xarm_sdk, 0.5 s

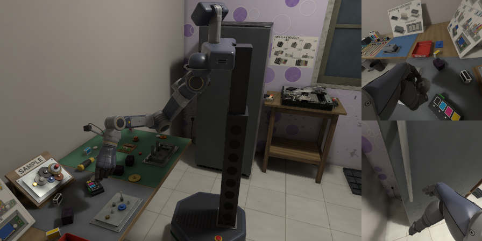R 180 -765 136, 40 -36 -84, -67 -75 0, 96, tips 15 -12 123, 21 106 124, 4 106 125, -13 107 122, -28 104 102. L 430 590 99, 32 13 -94, 38 -93 0, 5, tips 18 -32 106, 18 -60 108, 7 -43 68, -10 -41 60, -22 -40 55. Base. Camera -71 1358 733, 18 -90 -40, -98 -20 1
right.set_servo_cartesian([180.2, -764.8, 136.2, -180.0, -32.3, -41.8])
right.set_gripper_position(850)
right.move_thumb(14.9, -12.1, 123.1)
right.move_index(21.1, 105.7, 124.2)
right.move_middle(4.0, 106.3, 125.3)
right.move_ring(-12.5, 106.7, 121.6)
right.move_little(-28.1, 104.4, 102.2)
left.set_servo_cartesian([429.5, 590.3, 99.3, 180.0, -20.2, 22.1])
left.set_gripper_position(40)
left.move_thumb(17.7, -32.2, 106.3)
left.move_index(18.3, -60.0, 108.3)
left.move_middle(6.6, -43.5, 68.0)
left.move_ring(-10.2, -41.2, 60.4)
left.move_little(-21.8, -39.8, 54.9)
base.move(0.0, 0.0, 0.0)

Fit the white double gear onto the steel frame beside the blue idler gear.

right.set_servo_cartesian([180.3, -764.9, 136.1, -180.0, -32.4, -41.7])
right.move_thumb(14.9, -12.0, 123.1)
left.set_servo_cartesian([357.2, 651.0, 95.0, 179.9, -20.2, 42.5])
left.set_gripper_position(17)
left.move_thumb(17.1, -33.2, 106.0)
left.move_index(18.4, -57.0, 107.0)
left.move_middle(6.6, -43.5, 68.1)
left.move_ring(-10.3, -41.3, 60.4)
left.move_little(-21.3, -39.8, 55.0)
base.move(0.1, 0.2, 0.0)
